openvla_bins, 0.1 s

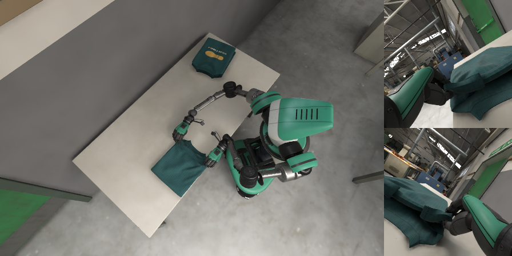R -89 94 1484, -30 82 49, -45 32 -83, 7, tips 15 37 124, 21 59 125, 4 59 125, -13 57 122, -28 59 109. L 92 238 1425, -46 70 55, 46 -34 82, 0, tips 14 -40 124, 22 -55 126, 4 -55 125, -12 -54 122, -28 -54 109. Base. Camera 2248, 0 -40 -92

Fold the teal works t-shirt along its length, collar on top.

128 127 128 128 128 128 51 128 127 128 128 129 128 128 129 128 128 129 128 128 129 128 128 127 128 128 128 128 22 128 130 127 128 127 127 128 126 128 128 127 128 128 126 128 128 128 128
